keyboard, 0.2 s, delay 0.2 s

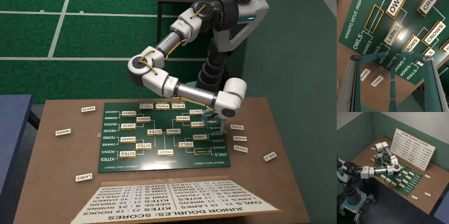R 284 888 439, -1 100 -1, -14 1 99, 49, tips 0 -31 200, 27 16 199, -27 16 199. Base. Camera 1743, 7 87 50, 100 -8 0

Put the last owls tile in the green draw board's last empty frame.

> d42 s19 q2 x1
